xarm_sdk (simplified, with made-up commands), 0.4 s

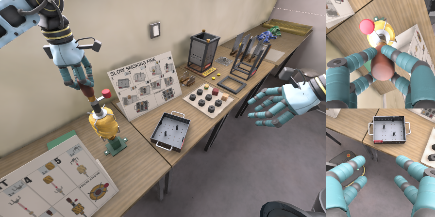R 347 -362 369, 34 48 -81, 82 -58 0, 45, tips 19 -31 131, 19 31 131, -19 31 131, -19 -31 131. L 542 153 419, 0 -1 -100, -100 3 0, 5, tips 23 8 127, 19 -13 129, -19 -6 127, -19 12 129. Base. Head -13 47. Camera 132 -17 689, 67 -15 -73, -22 -98 0
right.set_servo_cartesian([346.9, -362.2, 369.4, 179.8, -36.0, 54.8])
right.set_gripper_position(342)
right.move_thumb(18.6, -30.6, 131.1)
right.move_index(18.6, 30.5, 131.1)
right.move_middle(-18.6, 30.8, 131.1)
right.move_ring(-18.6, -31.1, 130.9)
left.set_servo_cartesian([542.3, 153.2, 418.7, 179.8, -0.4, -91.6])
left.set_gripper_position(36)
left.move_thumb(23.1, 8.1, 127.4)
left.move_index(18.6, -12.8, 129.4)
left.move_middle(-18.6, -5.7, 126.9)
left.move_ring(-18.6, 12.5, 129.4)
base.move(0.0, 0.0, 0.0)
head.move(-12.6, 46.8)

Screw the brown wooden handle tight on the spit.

right.set_servo_cartesian([346.5, -363.9, 368.9, 179.8, -36.1, 54.8])
right.move_thumb(18.6, -30.9, 131.7)
right.move_index(18.6, 30.9, 131.1)
right.move_middle(-18.6, 31.2, 130.7)
right.move_ring(-18.6, -31.5, 131.3)
left.set_servo_cartesian([541.2, 150.3, 419.3, 179.9, -0.3, -92.6])
left.set_gripper_position(359)
left.move_thumb(19.0, 32.8, 131.3)
left.move_index(18.6, -30.1, 131.2)
left.move_middle(-18.6, -31.8, 131.0)
left.move_ring(-18.6, 31.6, 131.2)
